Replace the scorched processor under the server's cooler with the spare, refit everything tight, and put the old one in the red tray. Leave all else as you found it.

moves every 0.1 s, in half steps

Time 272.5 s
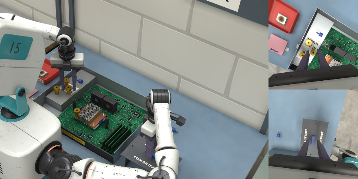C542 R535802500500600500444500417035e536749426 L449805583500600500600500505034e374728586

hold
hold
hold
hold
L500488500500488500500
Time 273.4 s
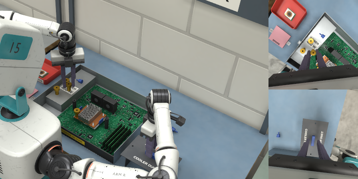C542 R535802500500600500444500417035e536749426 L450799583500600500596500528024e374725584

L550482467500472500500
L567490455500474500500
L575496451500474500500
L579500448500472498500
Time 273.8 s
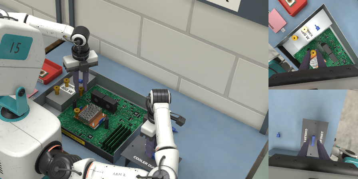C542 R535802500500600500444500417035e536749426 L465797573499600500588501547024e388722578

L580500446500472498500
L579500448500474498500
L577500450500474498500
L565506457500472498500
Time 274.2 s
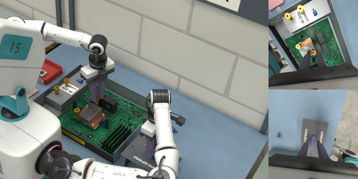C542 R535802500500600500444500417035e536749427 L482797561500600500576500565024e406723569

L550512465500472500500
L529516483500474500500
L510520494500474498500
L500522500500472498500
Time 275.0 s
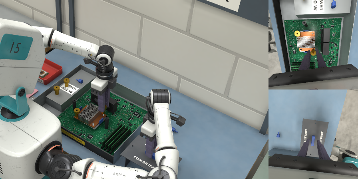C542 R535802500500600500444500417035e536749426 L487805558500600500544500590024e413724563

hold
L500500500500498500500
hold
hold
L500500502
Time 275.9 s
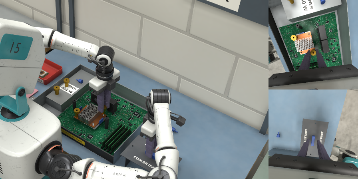C542 R535802500500600500444500417035e536749426 L487806558500600500571500570024e413727565

L500502500500606500500
L498502500500606500500
L500504500500604500500
L500504500500606500500
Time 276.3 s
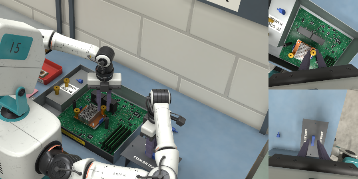C542 R535802500500600500444500417035e536749426 L487807558500600500600500497024e413732569

L500504500500606500500
L500504500500606500500
L500504500500606500500
L500504500500606500500
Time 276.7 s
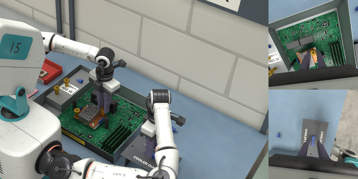C542 R535802500500600500444500417035e536749426 L487808558500600500566500425024e414737572

L500504500500606500500e500512506
L500504500500606500500
L500502500500606500500
L500504500500604500500
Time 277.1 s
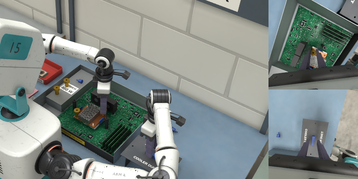C542 R535802500500600500444500417035e536749426 L487809558500600500490500400024e414740574

L500502500500604500500
L500500500500606500500
L500500500500606502500
L500500500500606502500
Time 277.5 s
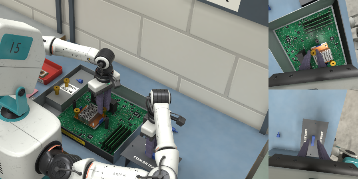C542 R535802500500600500444500417035e536749426 L487809558500600500421500438023e414744576

L500500500500606500500
L500500500500606500500
L500500500500606500500
L500500500500606500500
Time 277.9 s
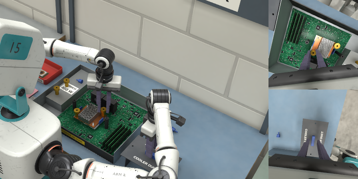C542 R535802500500600500444500417035e536749426 L487809558500600500401500515023e414747576

L500500500500606500500e502504500
L500500500500608500500
L500500500500608500500
L500500500500606500500
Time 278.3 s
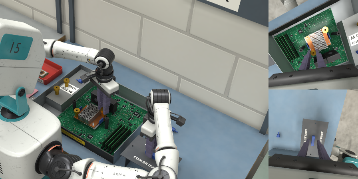C542 R535802500500600500444500417035e536749426 L487809558500600500444500583023e415749577

L500500500500598500500
L500500500500560500500
L500500500500520500500
hold
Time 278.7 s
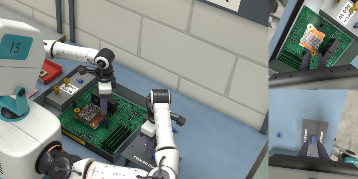C542 R535802500500600500444500417035e536749426 L487809558500600500488500599023e415750577

hold
L500500500500500500511
L500498500500494500500
L500498500500456500500
L500500500500416500500
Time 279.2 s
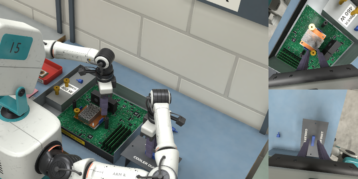C542 R535802500500600500444500417035e536749426 L487809558500600500474500596034e415750577

L500500500500400500500
L500500500500398500500
L500500500500396500500
L500500500500396500500e499484496
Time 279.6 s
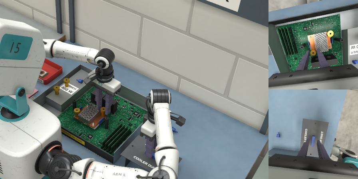C542 R535802500500600500444500417035e536749426 L487809558500600500413500550034e415748577

L500500500500396500500
L500500500498396500500
L500500500500396500500
L500500500500396500500
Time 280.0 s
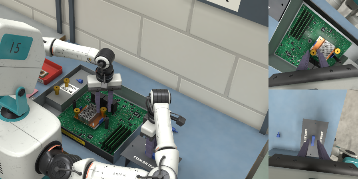C542 R535802500500600500444500417035e536749426 L487809558500600500404500472034e414745576

L500500498500398500500
L500500500500398500500
L500500500500396498500e495478495
L500500500500396498500
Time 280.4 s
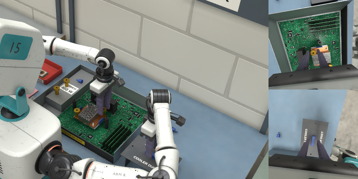C542 R535802500500600500444500417035e536749426 L487809558500600500453500412034e414742575

L500498500500396500500
L500500500500396500500
L500500500500398500500
L500500500500398500500
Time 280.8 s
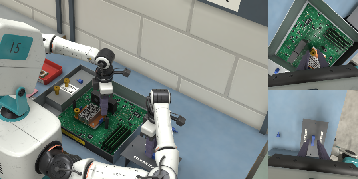C542 R535802500500600500444500417035e536749426 L487809558500600500530500404034e414739573

L500500500500396500500
L500500500500396500500
L500500500500396500500
L500500500500396500500
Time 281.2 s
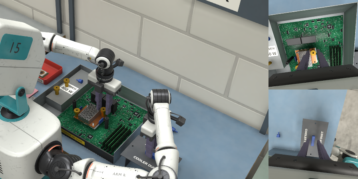C542 R535802500500600500444500417035e536749426 L487809558500600500589500455034e414735571

L500500500500398500500e498476485
L498500500500398500500
L500498500500396500500
L500500500500396500500
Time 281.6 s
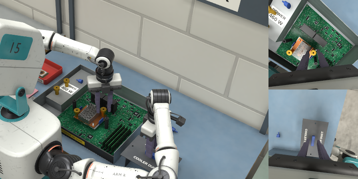C542 R535802500500600500444500417035e536749426 L487809558500600500595500532034e413730568

L500500500500396500500
L500500500500404500500
L500500500500442500500
L500500500500480500500
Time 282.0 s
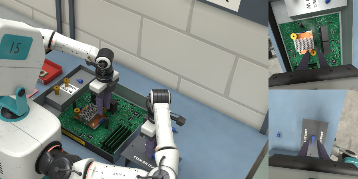C542 R535802500500600500444500417035e536749426 L487809558500600500556500583034e413727565

hold
hold
L500500500500502500466
hold
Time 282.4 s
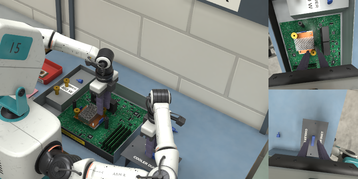C542 R535802500500600500444500417035e536749426 L487809558500600500555500584034e413727565

hold
hold
L500500500500506500500
L500500500500544500500
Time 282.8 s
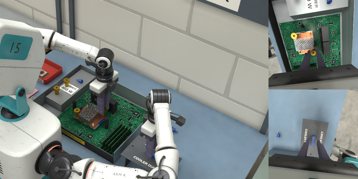C542 R535802500500600500444500417035e536749426 L487809558500600500556500583023e413727565

L500500500500584500500
L500500500500602500500
L500500500500604500500
L500500500500604500500
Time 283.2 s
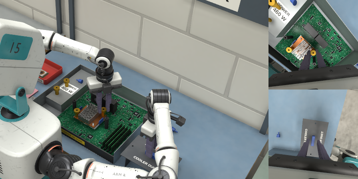C542 R535802500500600500444500417035e536749426 L487809558500600500597500525023e413731569

L500500500500604500500
L500500500500604500500
L500500500500604500500
L500500500500604500500
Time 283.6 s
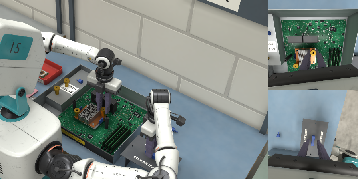C542 R535802500500600500444500417035e535749426 L487809558500600500585500448023e413736572

L500500500500604500500e500512506
L500500500500604500500
L500500500500604500500
L500500500500604500500
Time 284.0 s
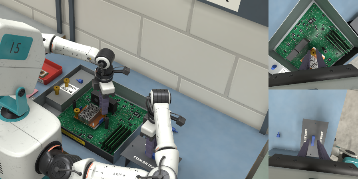C542 R535802500500600500444500417035e535749426 L487809558500600500522500402023e414739574

L500500500500604500500
L500500500500604500500
L500500500500604500500
L500500500500604500500
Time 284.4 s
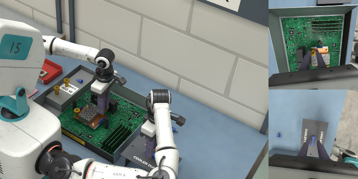C542 R535802500500600500444500417035e536749426 L487809558500600500445500416023e414743575

L500500500500604500500
L500500500500604500500
L500500500500604500500e501506502
L500500500500604500500
